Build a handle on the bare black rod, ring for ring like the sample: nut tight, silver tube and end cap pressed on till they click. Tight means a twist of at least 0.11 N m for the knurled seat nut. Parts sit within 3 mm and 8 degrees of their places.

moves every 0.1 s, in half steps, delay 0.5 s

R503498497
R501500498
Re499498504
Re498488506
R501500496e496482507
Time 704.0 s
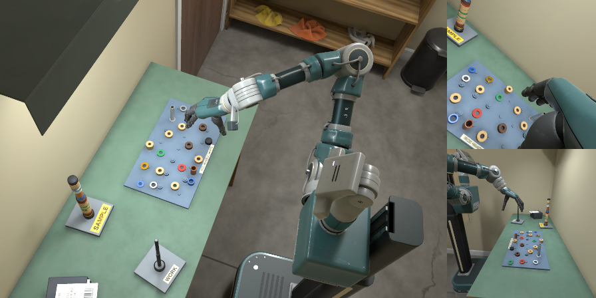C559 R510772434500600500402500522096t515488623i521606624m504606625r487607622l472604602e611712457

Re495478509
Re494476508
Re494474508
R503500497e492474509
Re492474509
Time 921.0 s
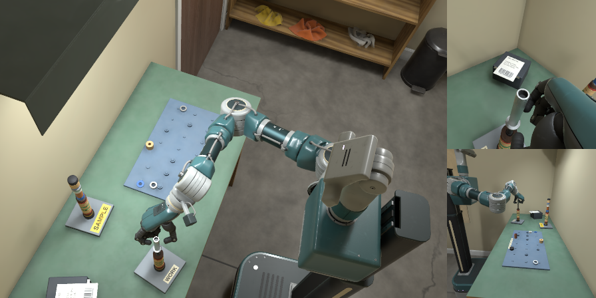C559 R478782343506591460401501488018t517524606i517570608m506544575r490540566l479539559e533761438

Rt500499500i500499500
Rt500503499i500497499m500500499r500500499l500500499
Rt501500500i499500500m500500501r499500500l501500500
Rt500501500m500500501r500500501
Ri500502501r500500501l500500501
R502502494i500501500
R502504488
R501504483
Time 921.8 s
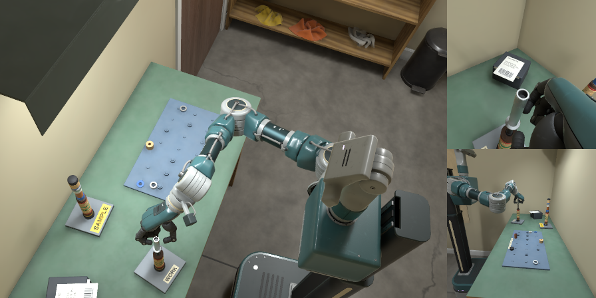C559 R478782343505591460401501488015t517525606i518566607m506544573r490540565l478539559e533761438

R503506481
R502504486
R501502493
hold
Rt500502500i500497500
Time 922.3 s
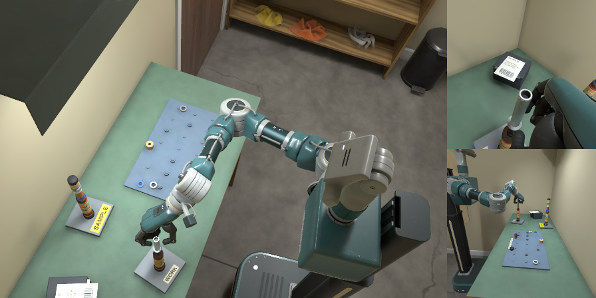C559 R478782342505591460401501488015t517525606i517568608m506544575r490540566l478539560e532761438

Rt501508500i501492500
Rt500506501i500499500
Rt501503499i501497498m500500498r500500498l501500499
Rt501500500i500496500m500500499r500500499l501500500
Rt500501500i500496501m500500501r500500501
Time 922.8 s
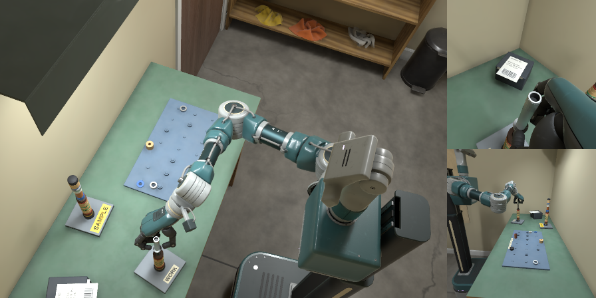C559 R478783340505591460401501488015t517525606i517568608m506544575r490540566l478539560e531761436

Rt500502500i500496501m500500501r500500501
Rt499504500i500497500
Rt500504500i500499500
Rt500502499i501497498m500500499r500500499l500500499
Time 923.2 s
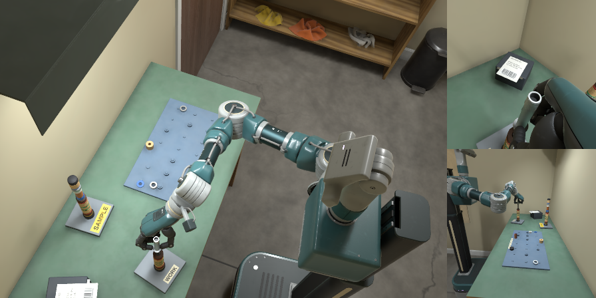C559 R478783340505591460401501488007t518531606i518563607m506544574r490540565l479539559e531761436

Rt501505497i502493496m500500497r500500497l500500497
Rt501508495i502490494
Rm500500497r500500497l501500497
R504504498t501510495i501490495m500500497r500500497l501501498
R503508500m500500497r500500497l501501498
R502512501m500500497r500500497l500500498
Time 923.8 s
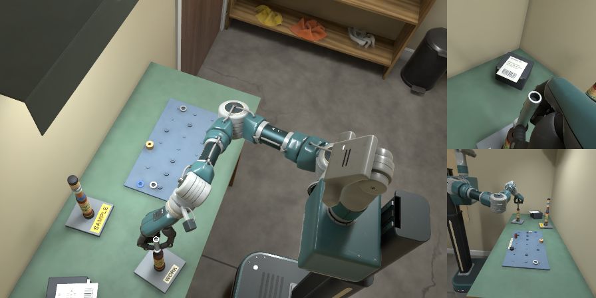C559 R478783340505591460401501488003t518533606i519560608m506543573r490540565l479539559e531761436

R503516503m500500497r500500497l500500498
R503516503
R503518503m500500497r500501498l500501498
R502516501
hold
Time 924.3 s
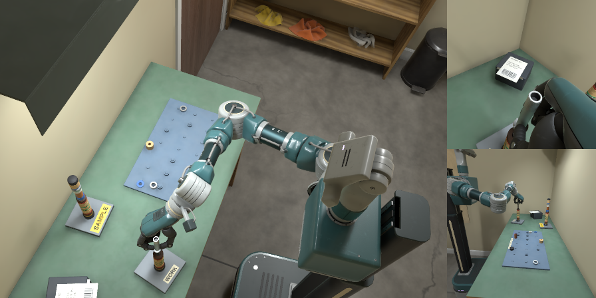C559 R478783340505591460401500488003t518534606i518559608m506544569r490540561l479540555e531762436

Rt499509496m500501498r499501498l500501499
hold
R502514501
R503518500t499510495i502489495r500502499
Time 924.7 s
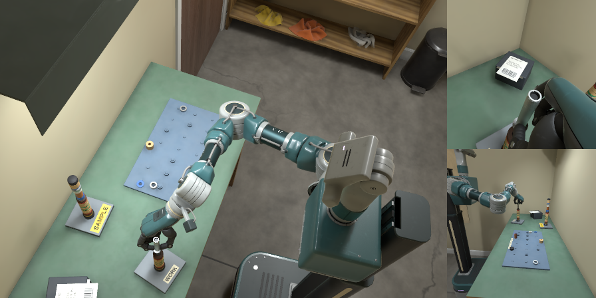C559 R478785340505591459401500488003t519534606i518559607m506544566r490540559l479540553e532763437

R503524500
R503532500
R503538500
R503538500
R503538500
R503536500
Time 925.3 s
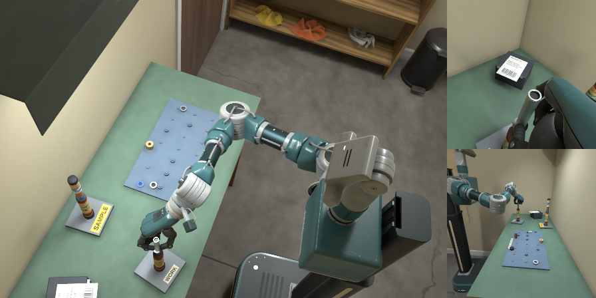C559 R478785340505591459401500488003t519534605i518559607m506545563r490542556l478542551e532763437

R503536500
R503534500
R503530500
hold
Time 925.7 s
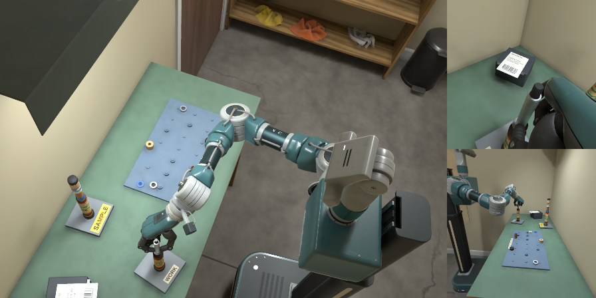C559 R478790340505591459401500488003t519533605i518559607m506545563r490543556l478542551e533765437

hold
R501510498501500498500
R503502497
R503494497
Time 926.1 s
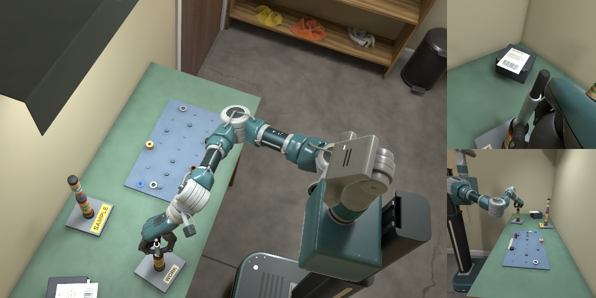C559 R478794340505591459401500488003t519533605i518559607m506545563r490543556l478542551e534768437

R503488497
R503486497
hold
hold
hold
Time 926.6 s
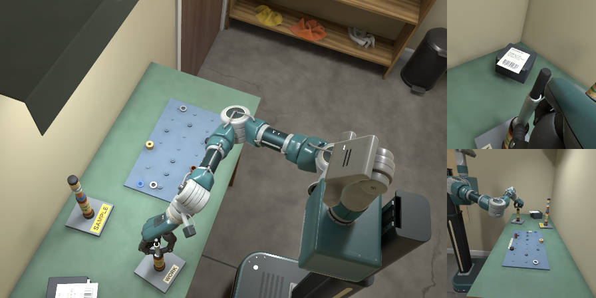C559 R478794340505591460401500488003t519533606i518559607m506545563r490543556l478542551e534768436

R503494497
R503496497t501507496i502492495
Rt500502499i500497499
Rt500499500i500501500
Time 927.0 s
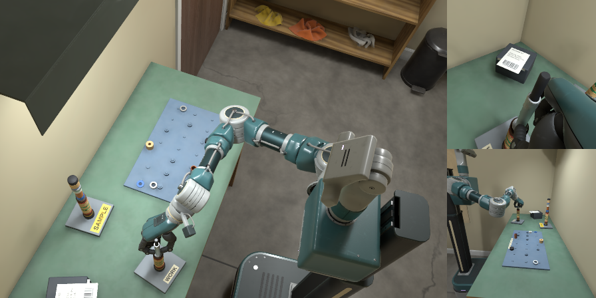C559 R478793340505591460401500488003t517534606i518559609m506545563r490543556l478542551e533768436

R501498498t500498500
R501500498t500498500i500502499
Rt501497500i500502499
Rt500494501i499507499m500500502r500499501l500499501
Rt500495500i499507500m500499506r500499502l500498504
Ri499505500r500498506l500499503
Rm500500506r500499504l501498503
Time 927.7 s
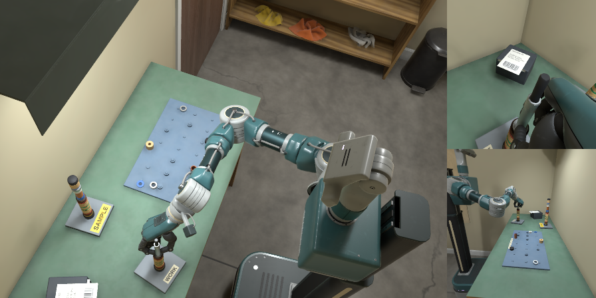C559 R478793339505591459401500488005t517532606i518561609m506545563r490543556l478542551e533768436

Rm500500506l501499504
Rr500498503l501499504
Rr500498503l500501503
Rm500500501r500499503l500500502
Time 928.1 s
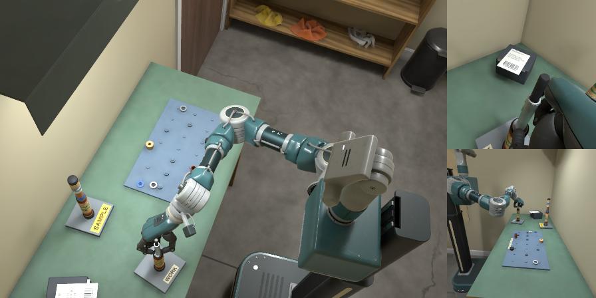C559 R478793340505591460401500488013t517527607i517567608m506544565r490542557l478541553e533768436

hold
R502498501i500500499r500501501
R500494513r500501501e505488512
R498486527t500497500i500502500r500501501
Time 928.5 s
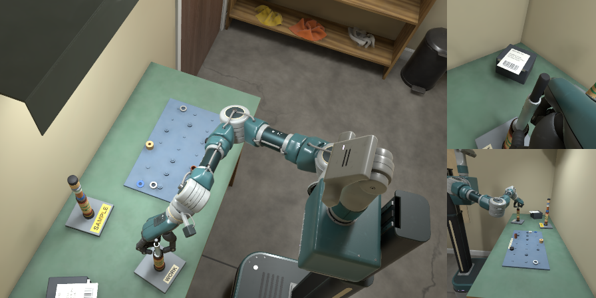C559 R478793340505591460401500488015t517526606i517568608m506544573r490540562l479539557e533768436

R497484550t500496500i500504500
R502490569500496500500r500500501
R516510584502492501500
R532532592503488500500
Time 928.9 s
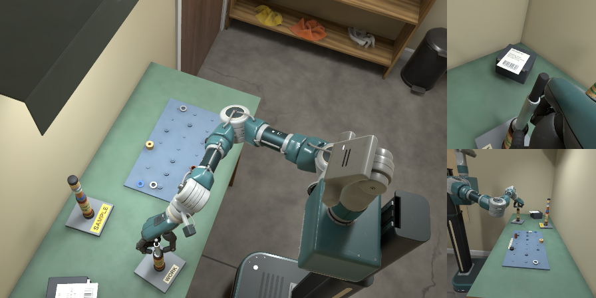C559 R478793340505591460401501488015t517526606i517568608m506543574r490540565l478539559e534768436

R540544596503486500500
R540546596503484500500
R540548596503484500500e592488558
R540548596503486500500
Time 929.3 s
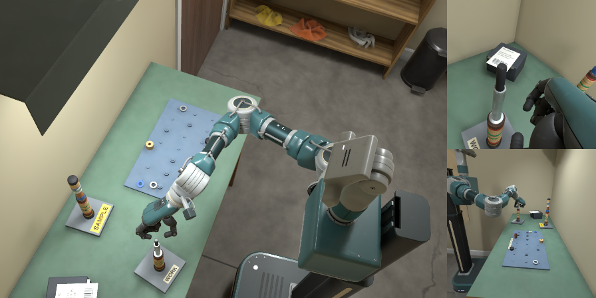C559 R478790352506591460401500486021t517522606i517572608m506544574r490540566l478539559e539765444

R540546596504486501500
R540546596504484501500
R539548597503484500500
R540550596503486500500
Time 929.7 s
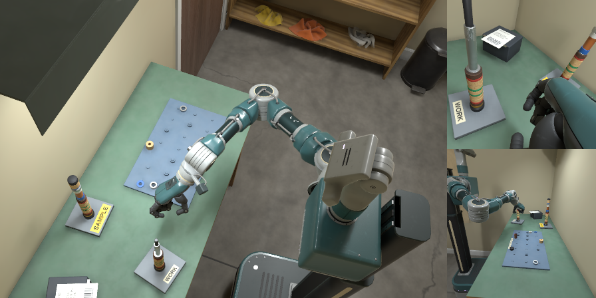C559 R486799373509592463403500476021t517522606i517572608m506544574r490540566l478539559e557766458

R538552589502486501500
R534552578502486501500
R525544557503488500500
R516530537503492500500
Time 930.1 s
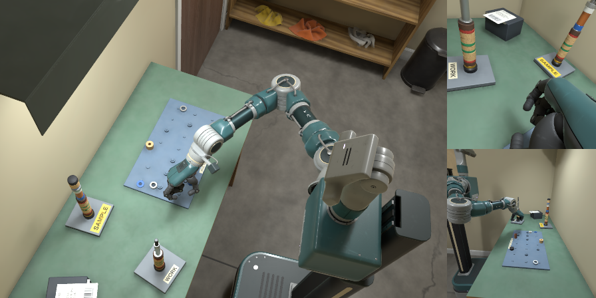C559 R495810393512593466406500466021t517522606i517572608m506544574r490540566l478539559e575762467

R507516516
hold
hold
hold
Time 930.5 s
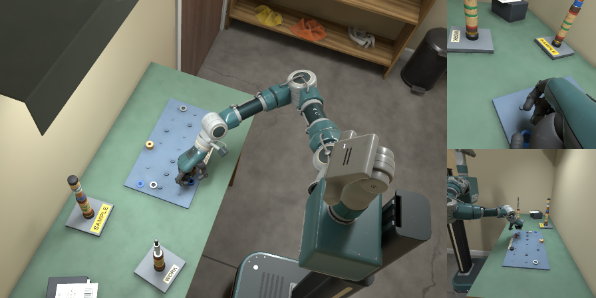C559 R502820411515594468410500457021t517522606i517572608m506544574r490540566l478539559e589760470

R495506496
R488512495
R485520496502500501500
R488522495t500503500i500497500
R494522498t500508500i500492500
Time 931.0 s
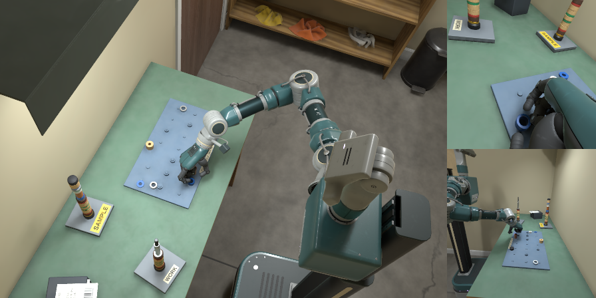C559 R504823415516594469411500455021t517522606i517572608m506544574r490540566l478539559e591760471

R498518499t500504500i500499500
Rt500503499i500498499m500500499r500500498l500500499
Rt500500499i500496500m500500501r499500500l501500500
Rt500501500i500495500r500500501
